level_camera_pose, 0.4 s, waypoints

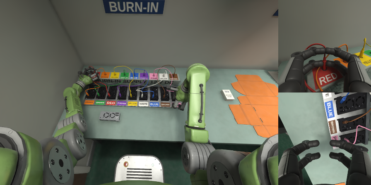R 219 578 326, -5 100 4, 24 -3 97, 23, tips 19 -19 131, 18 20 130, -18 20 131, -18 -19 131. L -346 620 644, 40 2 92, 92 1 -40, 0, tips 19 6 129, 18 -5 130, -18 -10 129, -18 10 129. Base. Camera 714, 0 82 57, 100 0 0
R555645331495600504524497597023t500500500i500500500m500500500r500500500 L414655411540502592592501460000t500500500i500500500m500500500r500500500 B500500500

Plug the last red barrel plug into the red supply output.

R552642332490599509540496592023r500499500 L411653405540502591591501460022t500513501i500484501m500490501r500509502
